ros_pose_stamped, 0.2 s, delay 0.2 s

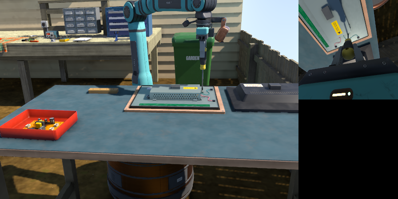R 410 319 1053, -1 0 -100, -98 20 1, 31. Base. Camera 1706 240 1296, -93 -12 -33, -12 99 -4
pose: {position: {x: 0.4100, y: 0.3188, z: 1.0528}, orientation: {x: 0.633, y: -0.774, z: -0.005, w: 0.003}}
gripper: {position: 0.0307}
base: {forward: 0.0000, left: 0.0000, turn_left: 0.000}

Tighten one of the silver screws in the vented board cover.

pose: {position: {x: 0.4082, y: 0.3198, z: 1.0507}, orientation: {x: 0.166, y: -0.986, z: -0.001, w: -0.001}}
gripper: {position: 0.0000}
base: {forward: -0.0002, left: 0.0000, turn_left: 0.000}
